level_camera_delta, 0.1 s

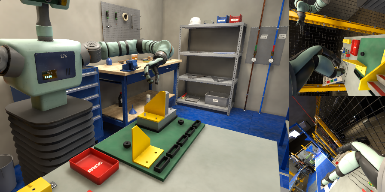R -286 -122 461, 100 8 2, 2 2 -100, 81, tips 13 -10 103, 18 89 104, 3 90 105. L 39 170 739, 15 80 -58, 80 26 55, 17, tips 12 -25 105, 17 -54 106, 3 -54 105. Base. Camera 401, 0 30 95, 100 0 0

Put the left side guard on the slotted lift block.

R500500500500500500500 L490496461483517474501t500499500i500500500m500500500 B500500500
